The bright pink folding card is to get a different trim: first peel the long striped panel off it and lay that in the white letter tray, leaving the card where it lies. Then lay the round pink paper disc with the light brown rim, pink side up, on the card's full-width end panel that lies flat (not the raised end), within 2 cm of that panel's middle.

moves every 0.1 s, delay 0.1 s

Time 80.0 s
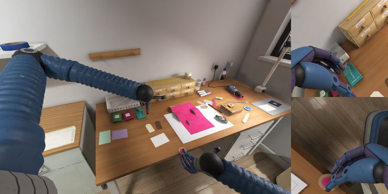C535 R554668346471543586514591460016t515525644i523556642m506557642r490558637e660625239 L499624399507599515523513403060t515496643i523421642m506421642r490421638e382537369

Rt500504500i500495500m500495500r500495500
Rt500504499i500495500m500495500r500495500
Ri500494500m500495500r500495500
Rt500504499m500495500r500495500
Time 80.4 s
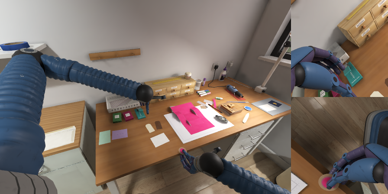C535 R554668346471543586514591460004t515531644i523550643m506550642r490551637e660625239 L499624399507599515523513403060t515496643i523421642m506421642r490421638e382537369

Rt500501500i500499499m500500499r500495500
Rt500502500r500495500
Rm500501500r500497500
hold
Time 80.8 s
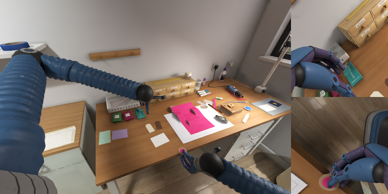C535 R554668346471542586514591460001t515532644i523548642m506549642r490544638e660625239 L499624399507599515523513404060t515496643i523421642m506421642r490421638e382537369

hold
R501495499i499498500
R501491499
R500487501m500499499
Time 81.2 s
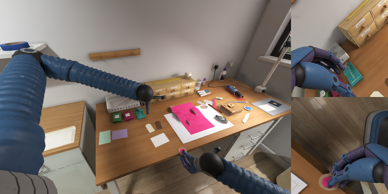C535 R554668346471542586514591460001t515532644i523548642m506549642r490543638e660625239 L499624399507599515523513403060t515496643i523421642m506421642r490421638e382537369

R498485503i500498499r500499500
R497483509m500499500
R496482513e497493518
R496487510
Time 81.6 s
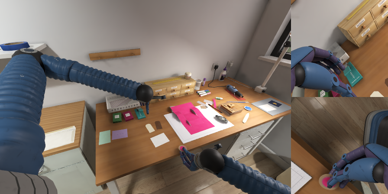C535 R553662348471543586514590460001t515532644i523547642m506549642r489543638e660624242 L499624400507599515523513404060t515496643i523421642m506421642r490421638e382537369

hold
hold
hold
R513496508500492499500
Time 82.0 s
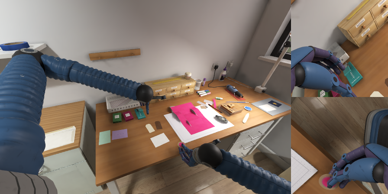C535 R552659351471543586514590460001t515532644i523547642m506548642r489543638e660622245 L499624399507599515523513403060t515496643i523421642m506421642r490421638e382537369

R525494518498484498500
R531492522498481497500
R530492522498481498500
R530491522498481498500
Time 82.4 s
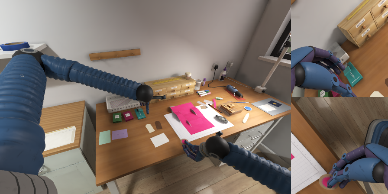C535 R560658357457545578523589461001t515532644i523547642m506548642r489543638e665614244 L499624400507599515523513404060t515496643i523421642m506421642r490421638e382537369

R530491522498481497500
R529492522498481497500
R528492523497481497500
R528492523497481497500
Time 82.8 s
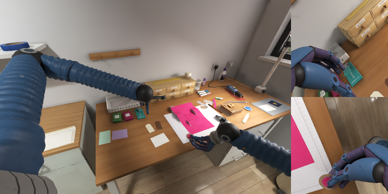C535 R571655366439549562536587467001t515532644i523547642m506548642r489543638e669603246 L499624399507599515523513403060t515496643i523421642m506421642r490421638e382537369

R528492523498481497500
R528492523498481498500
R528492522498481497500
R527493523498481497500e494487523
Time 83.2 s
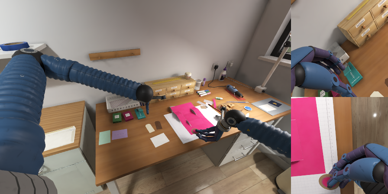C535 R582653375426554541547584475001t515532644i523547642m506548642r489543638e669597251 L499624399507599515523513403060t515496643i523421642m506421642r490421638e382537369

R525495523498481497500
R522498523499482496500
R517501521500482495500
R514504520500482495500
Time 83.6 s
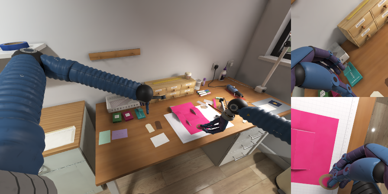C535 R592651384420558518556582487001t515532644i523547642m506548642r489543638e666592261 L498624399507599515523513404060t515496643i523421642m506421642r490421638e382537369

R513505519500482494500
R511506518500481494500
R510507517500482494500
R508509514501487493500
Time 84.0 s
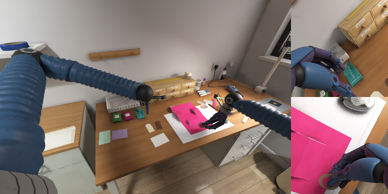C535 R598655391423564496564577503001t515532644i523547642m506548642r489543638e660590273 L498624399507599515523513404060t515496643i523421642m506421642r490421638e382537369

R505510509502493491500
R502511503502497490500
R500509500502499490500i500499500
R497505498502500489500t500501500i500499500
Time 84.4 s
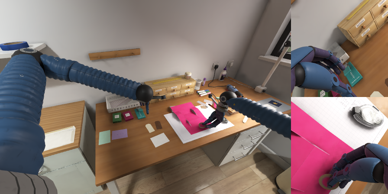C535 R601660395432572487571569513001t515532644i523547642m506548642r489543638e655588279 L499624399507599515523513404060t515496643i523421642m506421642r490421638e382537369

R495500498503500487500t500499500i500501500m500501500r500501500
R494498498504500485500
R493498498503500484500t500499500i500501500m500501500r500502500
R493498498503500485500t500498500i500501500m500501500
